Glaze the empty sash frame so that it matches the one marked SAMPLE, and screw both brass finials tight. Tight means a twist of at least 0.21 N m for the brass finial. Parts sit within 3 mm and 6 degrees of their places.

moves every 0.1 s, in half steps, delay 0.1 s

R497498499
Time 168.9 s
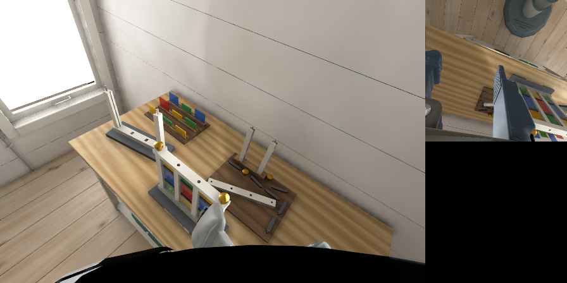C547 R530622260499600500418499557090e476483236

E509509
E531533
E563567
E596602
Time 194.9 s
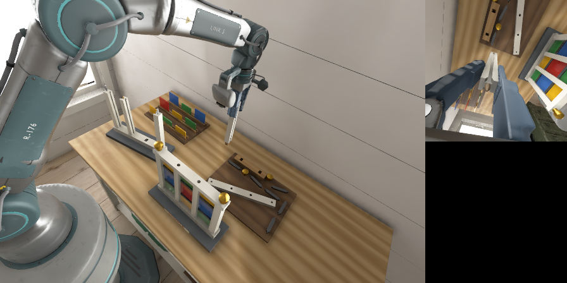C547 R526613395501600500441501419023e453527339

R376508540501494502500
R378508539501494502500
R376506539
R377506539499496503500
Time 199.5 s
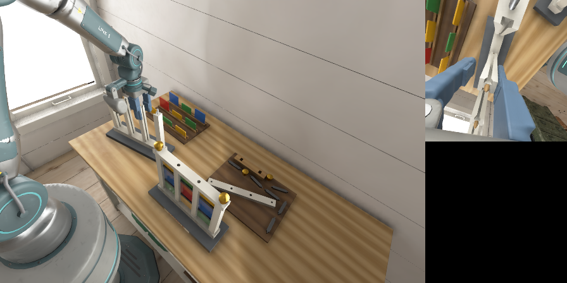C547 R441642412500600500454500411040e416514344

R496460493
R498430492
R503410496500502500482
R515398508500504500500
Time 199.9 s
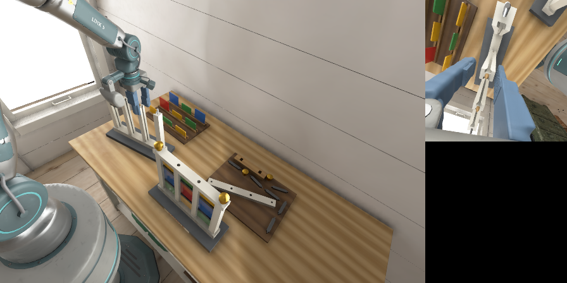C547 R440632411500600500454500411040e414512339

R530410523500506500500
R556464541500508500500
R574522556500510500500
R586558564498510501500
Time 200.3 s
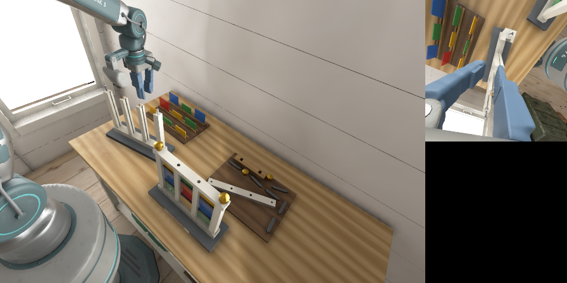C547 R448620417500600500450500413022e414511336

R586564563500510500500
R584564561502508499500
R584564561502508499500
R584566562502508499500
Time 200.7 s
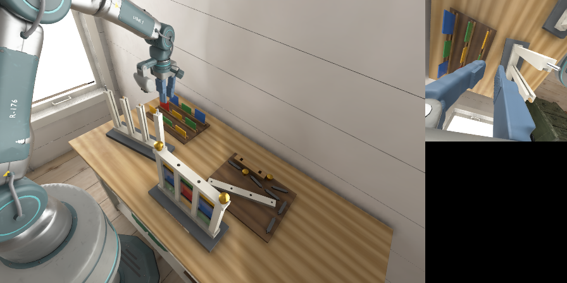C547 R465633430499600499445499417022e426522353

R585568561501508497500
R581570561502510496500
R577574556503510498500
R562586546502510499500
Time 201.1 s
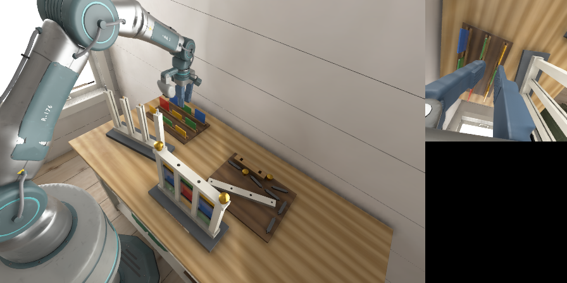C547 R482646443500600499440499420022e438537367

R544594531502508499500
R524582517
R509558505503502497500
R500528500
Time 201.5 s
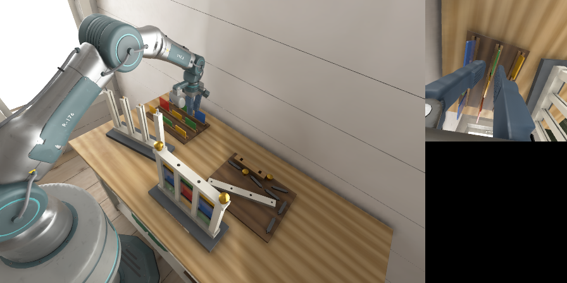C547 R490663449499600499436499423022e446553376

R499510498502502499500
hold
hold
R497514497
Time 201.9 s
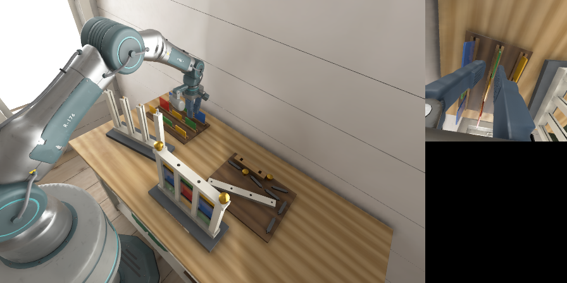C547 R490666449500600500435500424022e446555377

R496530495
R496544495
R497546497
R499542498
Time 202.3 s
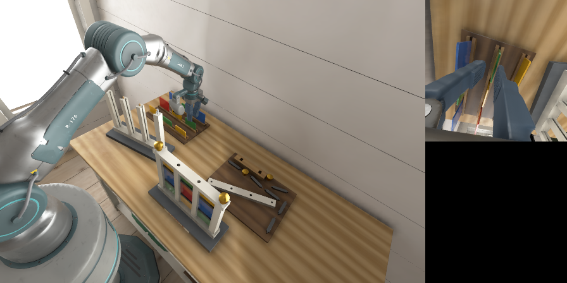C547 R490673448500600500435500424022e447557378

R500532500
R500516500
R499504498
hold
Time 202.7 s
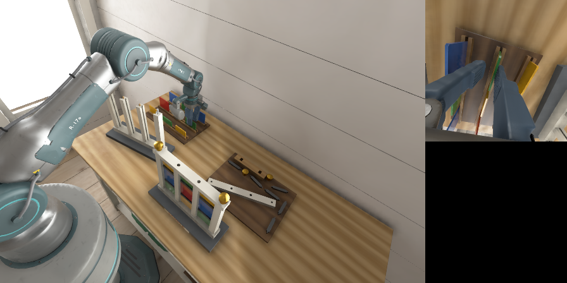C547 R490679449500600500435500424022e448561380

R500498497500500500484
hold
hold
hold
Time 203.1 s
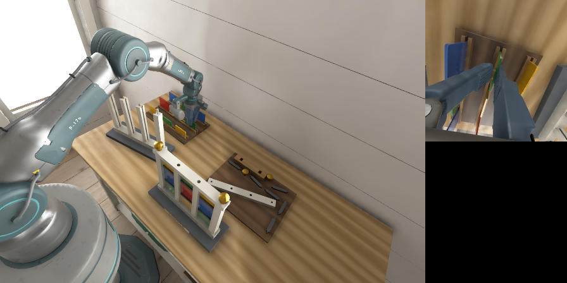C547 R490679448500600500435500424004e448561380

hold
hold
R499496498500500500497
hold
hold
